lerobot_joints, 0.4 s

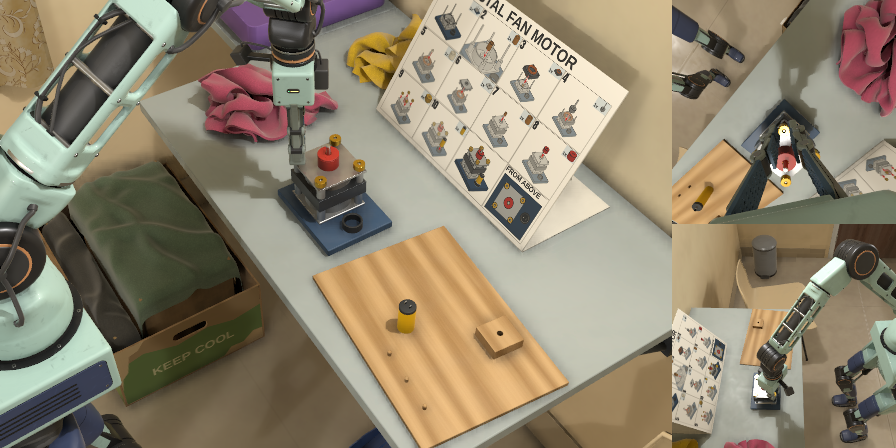R joints 9 44 35 96 -32 50 -104, 535 146 120, 0 0 -100, 59 81 0, 18. Torso joints 410. Base. Camera -60 -761 1092, 41 55 -73, 80 -59 0
{"j1.pos": 8.7, "j2.pos": 44.4, "j3.pos": 35.0, "j4.pos": 95.7, "j5.pos": -31.6, "j6.pos": 50.1, "j7.pos": -104.4, "grip.pos": 13, "t1.pos": 410.1, "forward.pos": 0.0, "left.pos": 0.0, "turn_left.pos": 0.0}

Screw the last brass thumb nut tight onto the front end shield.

{"j1.pos": 0.0, "j2.pos": 41.1, "j3.pos": 22.2, "j4.pos": 95.7, "j5.pos": -19.8, "j6.pos": 47.0, "j7.pos": -58.0, "grip.pos": 0, "t1.pos": 410.1, "forward.pos": -0.2, "left.pos": 0.1, "turn_left.pos": 0.0}
